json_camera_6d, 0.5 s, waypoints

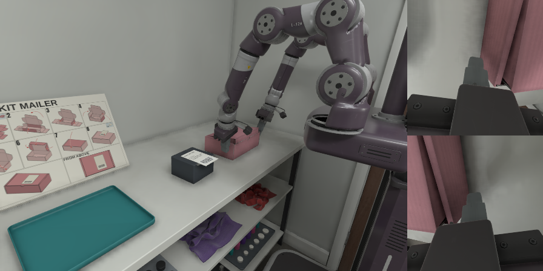R 280 -13 1162, -35 91 20, 55 3 83, 0. L 90 55 936, 2 77 64, 66 -49 57, 0. Base. Camera 423, 4 -94 -34
{"right": {"position": [0.280, -0.013, 1.162], "rotation": [-0.754, -0.407, 0.515, 0.554, 0.028, 0.832], "gripper": 0.000}, "left": {"position": [0.090, 0.055, 0.936], "rotation": [-0.748, -0.412, 0.521, 0.664, -0.488, 0.567], "gripper": 0.000}, "base": [0.000, 0.000, 0.000]}

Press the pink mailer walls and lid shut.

{"right": {"position": [0.276, -0.003, 1.160], "rotation": [-0.752, -0.413, 0.513, 0.554, 0.025, 0.832], "gripper": 0.000}, "left": {"position": [0.094, 0.067, 0.945], "rotation": [-0.747, -0.416, 0.519, 0.665, -0.484, 0.569], "gripper": 0.000}, "base": [0.000, 0.000, 0.000]}
